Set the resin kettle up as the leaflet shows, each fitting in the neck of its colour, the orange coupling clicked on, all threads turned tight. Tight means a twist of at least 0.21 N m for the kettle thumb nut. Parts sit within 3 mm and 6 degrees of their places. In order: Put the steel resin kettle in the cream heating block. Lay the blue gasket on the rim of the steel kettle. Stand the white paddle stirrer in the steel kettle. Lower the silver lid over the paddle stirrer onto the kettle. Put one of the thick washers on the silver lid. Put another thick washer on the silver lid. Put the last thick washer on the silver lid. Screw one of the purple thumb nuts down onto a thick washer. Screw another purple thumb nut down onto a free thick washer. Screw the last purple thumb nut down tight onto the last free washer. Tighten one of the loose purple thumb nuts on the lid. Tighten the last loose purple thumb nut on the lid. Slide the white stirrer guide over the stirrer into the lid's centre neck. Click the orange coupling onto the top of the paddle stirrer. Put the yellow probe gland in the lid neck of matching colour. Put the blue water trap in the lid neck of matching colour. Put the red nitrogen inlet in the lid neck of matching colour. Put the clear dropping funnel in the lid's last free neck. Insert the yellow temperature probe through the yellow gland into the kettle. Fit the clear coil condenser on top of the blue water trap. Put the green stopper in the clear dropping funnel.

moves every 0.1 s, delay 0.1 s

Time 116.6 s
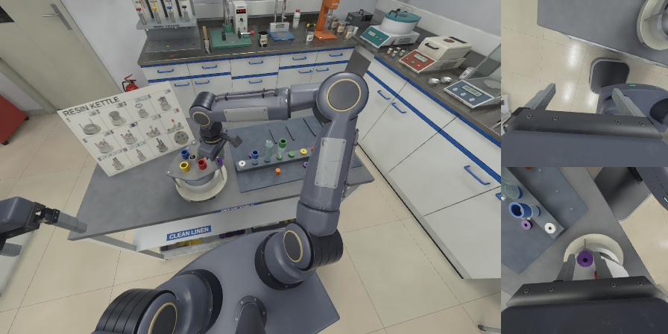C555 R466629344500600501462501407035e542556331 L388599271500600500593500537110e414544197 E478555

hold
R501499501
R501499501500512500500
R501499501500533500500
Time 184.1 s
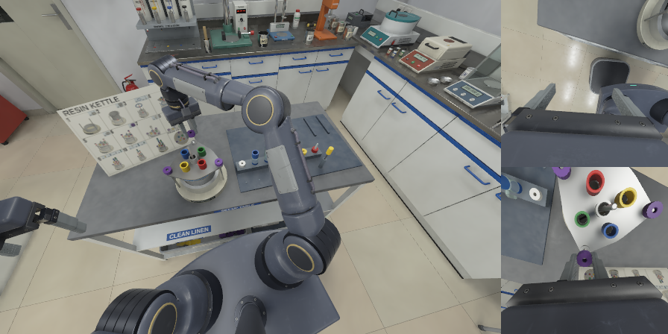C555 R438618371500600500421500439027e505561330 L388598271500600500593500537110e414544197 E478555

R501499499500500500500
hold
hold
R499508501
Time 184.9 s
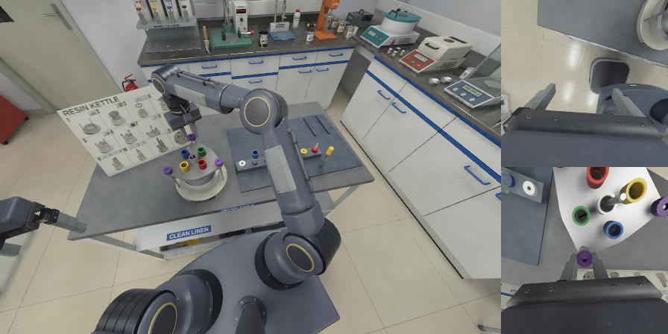C555 R436626372500600500421500439027e504564331 L388598271500600500593500537110e414544197 E478555

R502510499
hold
hold
R501501499499522500500
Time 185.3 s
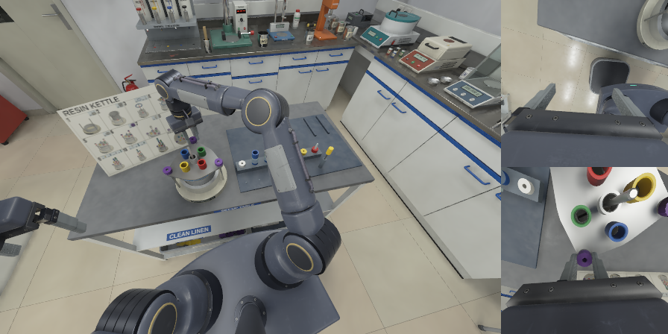C555 R436628372500600500421500439027e504564332 L388598271500600500593500537110e414544197 E478555

R501501499499545500500
R501501499500554500500
R501501499500554500500
R501501499499554500500
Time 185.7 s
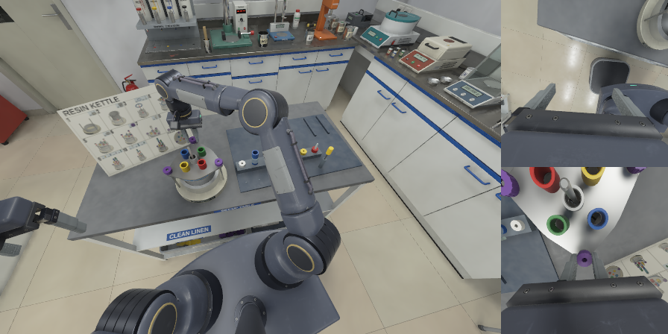C555 R436628372500600500400500506027e502562330 L388598271500600500593500537110e414544197 E478555

R501501499499556500500
R501501499500555500500
R500501499500555500500
R500501499500554500500
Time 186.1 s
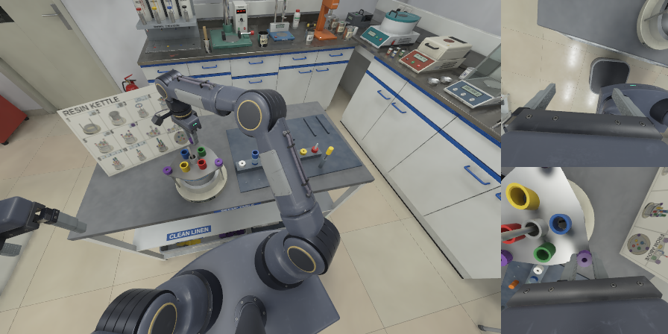C555 R436628372499600500437500577027e500560326 L388598271500600500593500537110e414544197 E478555

R501501500500554500500
R501501500499554500500
R501501500499556500500
R501501499499555500500
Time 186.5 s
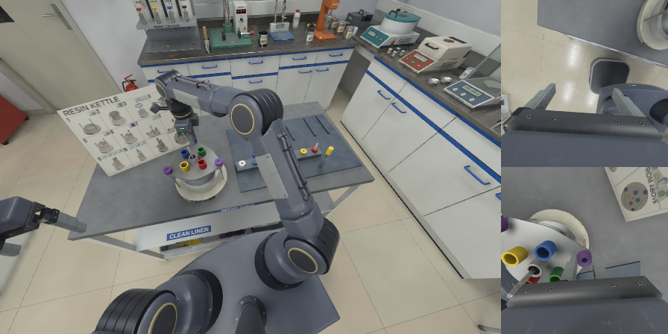C555 R436628372499600500511500599026e497559324 L388598271500600500593500537110e414544198 E478555

R501501499499556500500
R501501499499554500500
R501501499499555500500
R501501499499555500500
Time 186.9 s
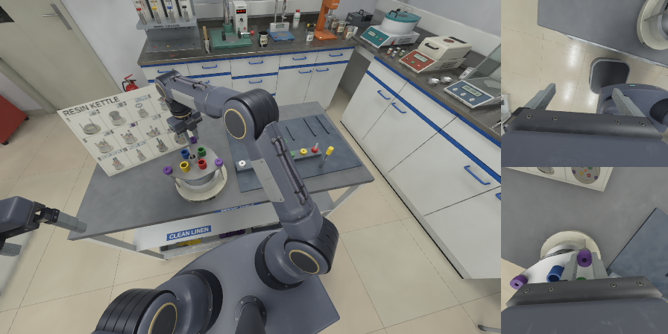C555 R437628372500600500581500559026e494558320 L388598271500600500593500537110e414544198 E478555

R501501499499554500500
R500501499499554500500
R500501499499555500500
R500501499499555501500e489500490
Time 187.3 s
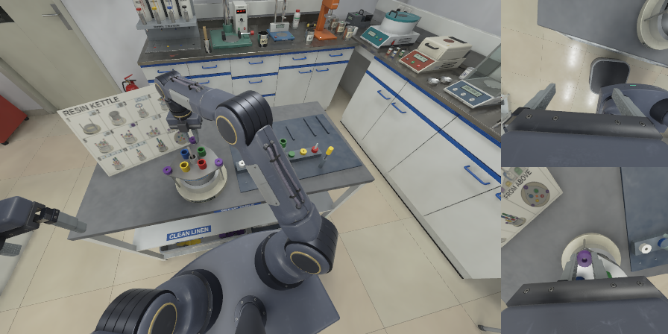C555 R437628372500600500599500483026e491558317 L388598271500600500593500537110e414544198 E478555

R500501499500556501500
R500501499500555500500
R500501499500555500500
R500500499500555500500
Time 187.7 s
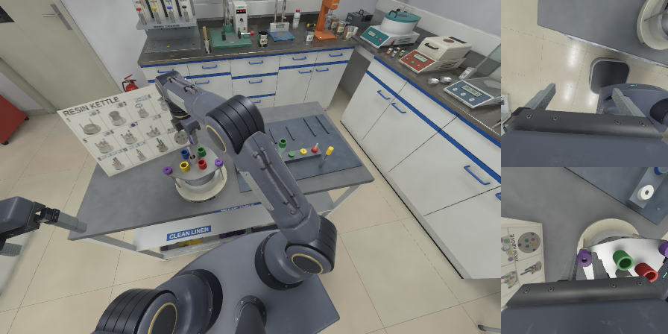C555 R437629372500600500555500416026e487558313 L388598271500600500593500537110e414544198 E478555

R500500499500556500500
R500500499500555500500
R500500499500555500500
R500499499500554500500
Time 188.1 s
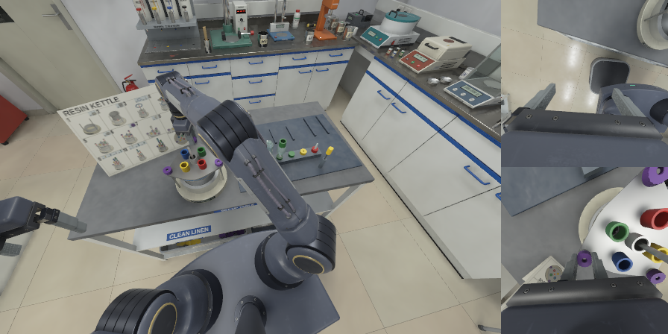C555 R437629372500600500477500403026e483559310 L388598271500600500593500537110e414544198 E478555

R500499499500552500500
R500499499500533500500
hold
R500499500500502501500
